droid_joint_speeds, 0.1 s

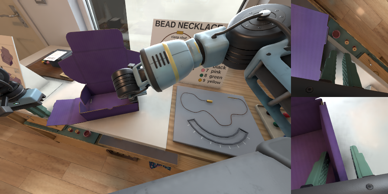R joints 137 11 -114 102 -113 77 -82, 563 -45 847, 53 -16 -83, -7 -99 14, 40. L joints 125 58 -98 92 -84 83 -147, 545 360 837, -1 -8 -100, -1 100 -8, 12. Torso joints 332. Base. Head -13 49. Camera 212 -17 1229, 64 -14 -76, -22 -98 0

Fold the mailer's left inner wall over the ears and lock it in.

[0.00, 0.00, 0.00, 0.00, 0.00, 0.00, 0.00, 0.64, -0.04, -0.06, 0.05, 0.07, 0.05, -0.04, 0.17, 0.89, 0.000, 0.000, 0.000, 0.00, 0.00, 0.00]
